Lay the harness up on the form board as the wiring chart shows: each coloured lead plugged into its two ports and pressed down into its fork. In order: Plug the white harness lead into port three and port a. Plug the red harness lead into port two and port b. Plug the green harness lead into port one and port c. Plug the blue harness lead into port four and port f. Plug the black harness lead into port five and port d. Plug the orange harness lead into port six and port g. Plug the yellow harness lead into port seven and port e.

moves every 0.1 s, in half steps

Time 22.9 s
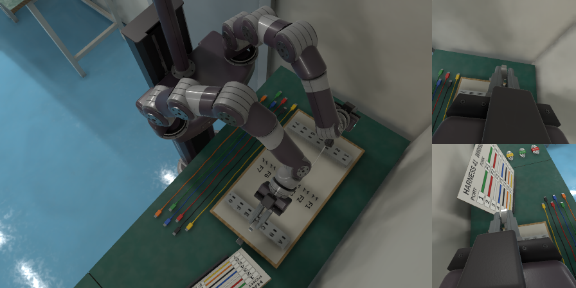C564 R506755300447560440426500567015e497669356 L596756398553560560575500434015e538670402

R499552503 L498550501
R499558503 L497558499
R499560503499500498500 L496560501497500499500
R502552503493508490500 L494554499491494494500
R508542502487516480500 L493542497482484484500
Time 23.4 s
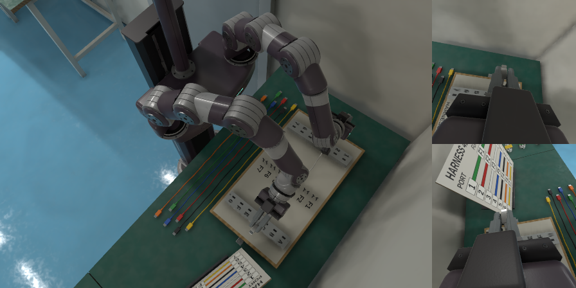C564 R507770300446560441428503569015e502680354 L595771398553560560576497436015e540681397

R526532492475532464500 L492528496467466469500
R541524479464550447500 L491522494452450458500
R555518470456562438500 L488518493444440449500
R561516466451566432500 L487514492440432444500
R556516472450570430500 L489514491437428443500
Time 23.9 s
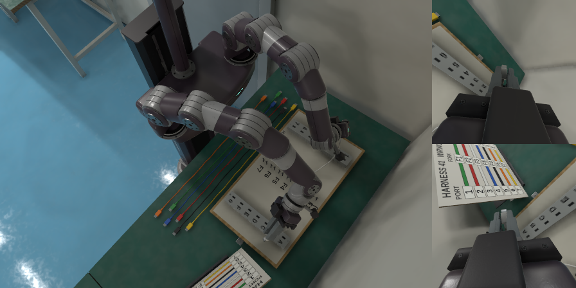C564 R519778294449566444481555582015e506692350 L593778395550565557583445491015e540684397

R544516480451572432500 L489516491438428445500
R529520493452574433500 L488522493438424445500
R515524504452576433500 L488526493441422446500
R508530509453578435500 L490528492442422447500
R507532510456580436500 L490530492442422447500
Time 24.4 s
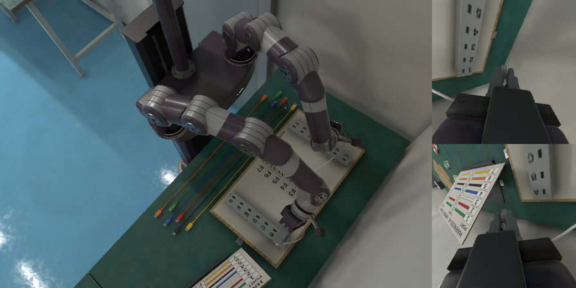C564 R527785292454572448568566531015e507700349 L590785393545572552523434571015e540687397

R505532511457580437500 L490534492443418449500
R506536513458582439500 L490536492445418451500
R508538512461580442500 L490538492447420454500
R505540511465574449500 L490540492452424458500
R506536513473558460500 L489538491464442469500
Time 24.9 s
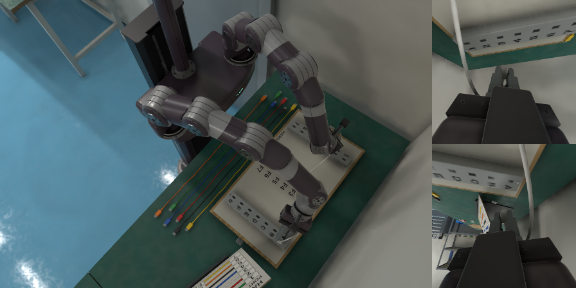C564 R529795294458578453585516450015e507706348 L588795390541578547439484578015e541694396

R509534513481540472500 L488534489475462478500
R511532517490522485500 L485532488488480489500
R510528518 L485528486495492496500
R508518512 L489518491
R504508507 L493508497
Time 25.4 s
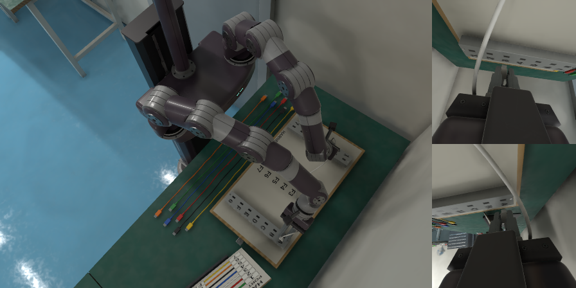C564 R532804298459579454575500434015e508715350 L585804387540579546424499566015e540701394

L497502499
hold
L498498501
hold
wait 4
R499500503499500498500 L497500499
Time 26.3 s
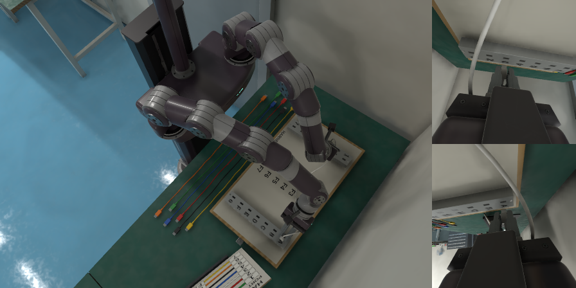C564 R533804298459579454575500434015e508715350 L585804386540580546425499566015e540702394

R502502506 L494502499
R504504507499500498500 L494504499499500498500
R506504508 L494506499497498499500
R506504508499500498500 L494506499497498499500
R504504507 L493506500
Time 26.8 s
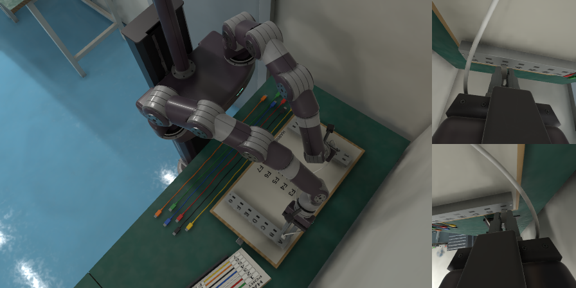C564 R535806300460579453575499434015e509717351 L584806386540580545424501565015e539703393

R503504505499500498500 L493506500
R501506504 L497506499
R498508501 L498508501
R498508501 L499508503
R497508502 L498508501499500498500
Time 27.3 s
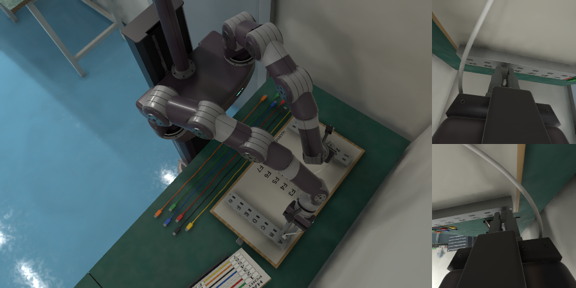C564 R535808300461579453575498434015e509719352 L583809385540580545424501565015e539705393

R497512502 L498510501
R497514502 L498512501
R498518501 L498516501
R497520499 L498518501
R497522499 L498520501
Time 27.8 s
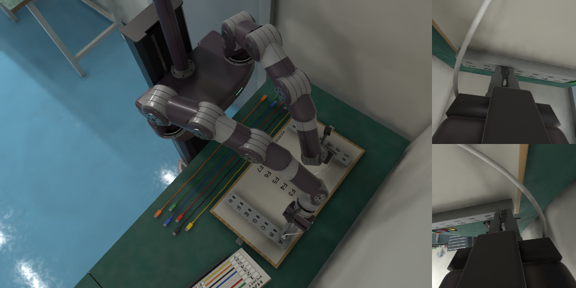C564 R535810300460578452575498434015e509723352 L583811385541579545424502565015e539708392

R498520501 L499516503
L499518503
L499516503
R497514499 L499512503
R497510499 L499508503
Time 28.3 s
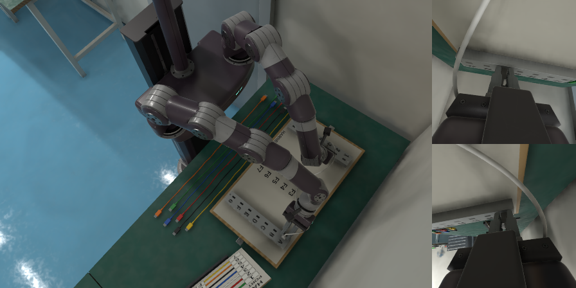C564 R535810300460578452575498434015e509724352 L583811385541579546424502565015e539709392

R496506501 L499502503
R496504501
hold
hold
R498498501500500500500 L498498501
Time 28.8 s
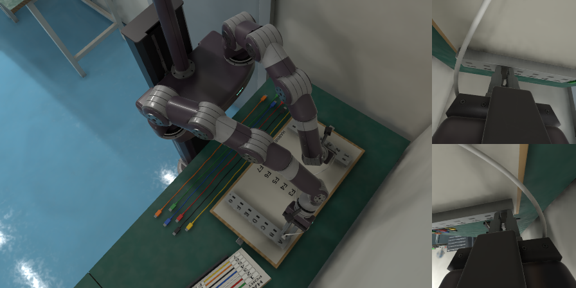C564 R535810300461579453575498434015e509722352 L583811385540580545424501565015e539707392

hold
hold
hold
R498498501500500500510 L498498501500500500510
R498498501500500500507 L498498501500500500507
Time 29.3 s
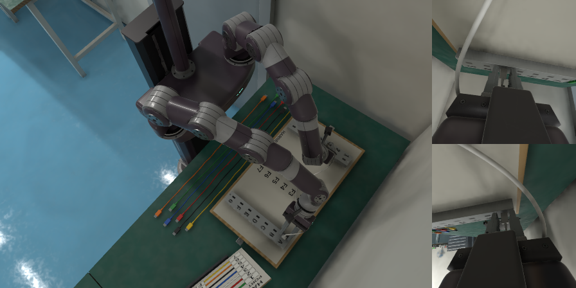C564 R535810300460579453575498434023e509722352 L583810385540580545424501565024e539707393

hold
hold
L498498501
R503492508504500495500 L493492497497500502500
R506484515509500492500 L487482492493500507500
R511470524514500488500 L478468486486500512500
